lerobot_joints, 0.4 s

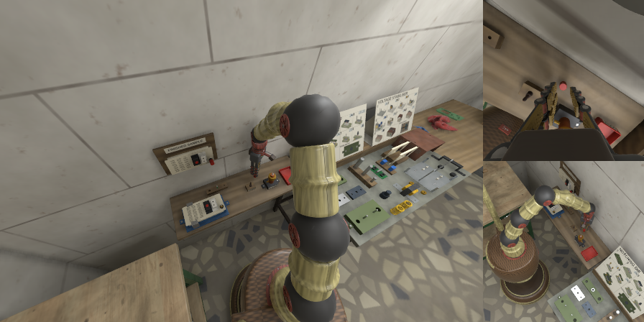R joints -1 27 8 104 0 41 -49, 604 12 960, 0 -1 -100, 78 -63 0, 30. Torso joints 233. Camera 57 180 1720, 64 -10 -76, -15 -99 0
{"j1.pos": -1.2, "j2.pos": 27.0, "j3.pos": 7.7, "j4.pos": 103.8, "j5.pos": -0.5, "j6.pos": 41.2, "j7.pos": -49.4, "grip.pos": 22, "t1.pos": 232.8}

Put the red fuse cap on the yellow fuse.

{"j1.pos": -1.2, "j2.pos": 27.2, "j3.pos": 7.9, "j4.pos": 103.7, "j5.pos": -0.4, "j6.pos": 40.5, "j7.pos": -49.2, "grip.pos": 22, "t1.pos": 232.9}
